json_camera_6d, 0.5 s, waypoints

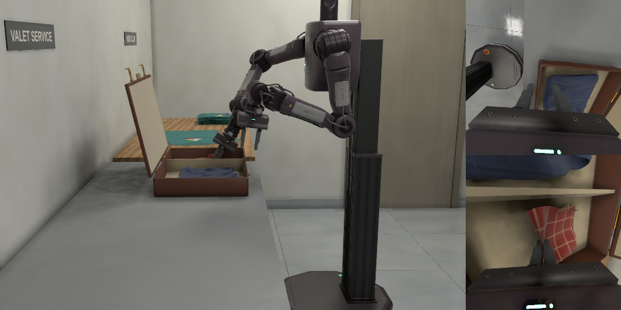R -83 20 2420, -52 84 17, -86 -50 -12, 3. L 60 -35 1953, -13 95 29, -99 -12 -7, 40. Base. Camera 571, 0 -98 -21
{"right": {"position": [-0.083, 0.020, 2.420], "rotation": [0.011, 0.208, -0.978, -0.857, -0.503, -0.116], "gripper": 0.003}, "left": {"position": [0.060, -0.035, 1.953], "rotation": [0.028, 0.294, -0.955, -0.991, -0.119, -0.066], "gripper": 0.040}, "base": [0.000, 0.000, 0.000]}

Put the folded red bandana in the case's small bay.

{"right": {"position": [-0.082, 0.023, 2.421], "rotation": [0.010, 0.208, -0.978, -0.856, -0.504, -0.116], "gripper": 0.026}, "left": {"position": [0.060, -0.035, 1.953], "rotation": [0.028, 0.295, -0.955, -0.991, -0.118, -0.066], "gripper": 0.040}, "base": [0.000, 0.000, 0.000]}
